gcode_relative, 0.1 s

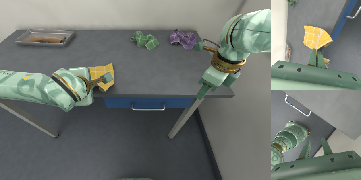R 413 -236 984, 1 1 -100, 70 -71 0, 36. L 461 169 968, 69 9 -72, -71 -9 -70, 3. Base. Head 0 52. Camera 159 0 1323, 62 0 -79, 0 -100 0

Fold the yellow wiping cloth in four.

T2 G91 G1 X0.7 Y0.6 Z6.9 A-0.6 B4.0 C0.3 S0.3
